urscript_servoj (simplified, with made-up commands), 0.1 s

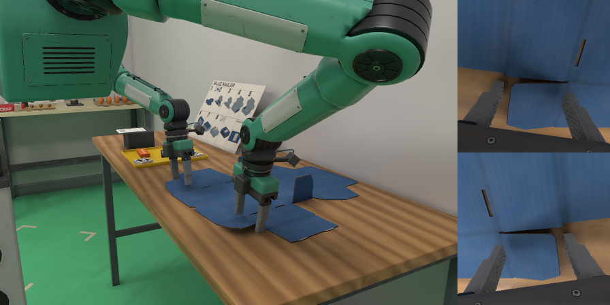R joints 72 46 -118 117 58 -51 81, 403 -173 23, 0 19 -98, 1 -98 -19, 71. L joints 52 49 -93 117 55 -64 73, 402 166 22, 0 -18 -98, 1 -98 18, 72. Torso joints 753. Base. Camera -101 -846 392, 54 81 -25, 83 -55 0
right: servoj([1.2515, 0.8102, -2.0535, 2.0402, 1.0204, -0.8876, 1.4067])
right: rq_move(90)
left: servoj([0.9074, 0.8542, -1.6316, 2.0389, 0.9640, -1.1186, 1.2795])
left: rq_move(87)
set_torso([0.753])
set_base([0.000, 0.000, 0.0000])

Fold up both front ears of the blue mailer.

right: servoj([1.2507, 0.8081, -2.0521, 2.0383, 1.0254, -0.8827, 1.4000])
left: servoj([0.9050, 0.8503, -1.6298, 2.0390, 0.9628, -1.1155, 1.2820])
